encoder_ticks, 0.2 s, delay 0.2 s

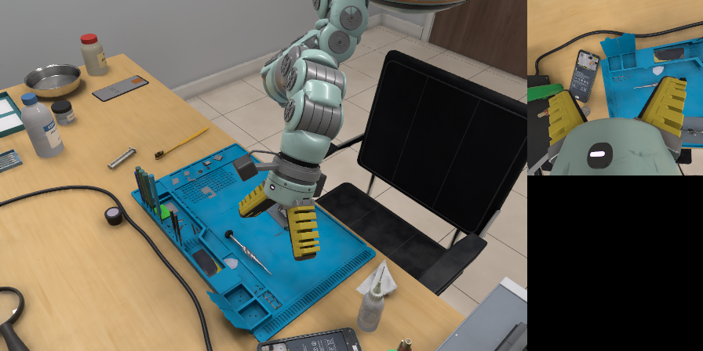R joints -61 10 31 25 43 -36 63, 624 259 142, 47 12 -88, 0 -99 -13, 87. Torso joints 568. Camera 900 571 625, -48 -58 -66, -77 64 0
1357,2165,2399,2334,2533,1641,2761,87,568

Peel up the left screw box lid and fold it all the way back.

done
